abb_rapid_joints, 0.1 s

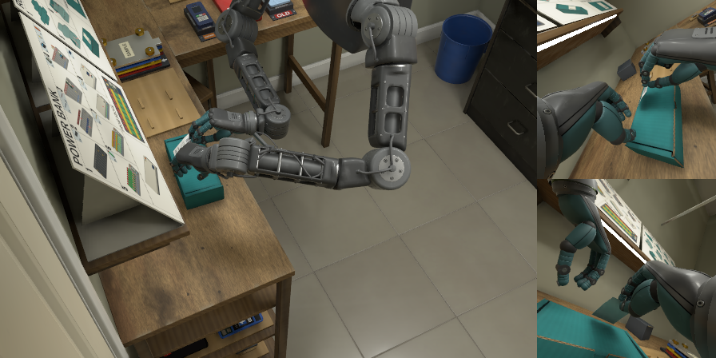R joints 40 -5 -90 80 -55 -104 95, 499 116 930, 82 -22 -53, 49 -19 85, 0, tips 15 40 124, 23 51 124, 7 53 125, -10 43 55. L joints 25 48 -28 103 80 -60 -36, 540 207 919, 11 -17 -98, -50 84 -20, 25, tips 15 -27 124, 21 -67 126, 4 -67 125, -13 -67 121. Torso joints 358. Base. Camera 773 1122 2110, -26 -54 -80, -90 43 0
T_ROB_R: MoveAbsJ [39.9,-5.5,-89.7,80.1,-54.6,-103.9,94.9], vmax, fine, tool0;
T_ROB_R: g_MoveTo 0.0;
T_ROB_R: Set_thumb [15.2,39.8,123.5];
T_ROB_R: Set_index [23.2,50.6,124.5];
T_ROB_R: Set_middle [6.7,53.2,125.1];
T_ROB_R: Set_ring [-10.0,43.1,55.5];
T_ROB_L: MoveAbsJ [25.2,47.6,-27.5,102.7,79.7,-59.7,-35.5], vmax, fine, tool0;
T_ROB_L: g_MoveTo 25.0;
T_ROB_L: Set_thumb [15.2,-26.7,124.1];
T_ROB_L: Set_index [21.0,-66.5,125.5];
T_ROB_L: Set_middle [4.2,-66.8,125.3];
T_ROB_L: Set_ring [-12.6,-67.2,121.3];
Set_torso [358.5];
Set_base [0.0,0.0,0.0];

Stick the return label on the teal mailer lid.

T_ROB_R: MoveAbsJ [39.9,-5.3,-89.8,80.2,-54.6,-103.7,95.2], vmax, fine, tool0;
T_ROB_R: Set_thumb [15.3,46.0,121.6];
T_ROB_R: Set_index [22.2,46.9,123.0];
T_ROB_R: Set_middle [6.4,51.2,124.0];
T_ROB_R: Set_ring [-10.0,43.2,55.4];
T_ROB_L: MoveAbsJ [25.0,47.7,-27.4,102.8,79.9,-59.7,-35.6], vmax, fine, tool0;
T_ROB_L: g_MoveTo 25.3;
T_ROB_L: Set_thumb [15.1,-26.8,124.0];
T_ROB_L: Set_index [21.0,-67.0,125.3];
T_ROB_L: Set_middle [4.2,-67.2,125.3];
T_ROB_L: Set_ring [-12.6,-68.0,121.9];
Set_base [0.1,-0.3,0.0];
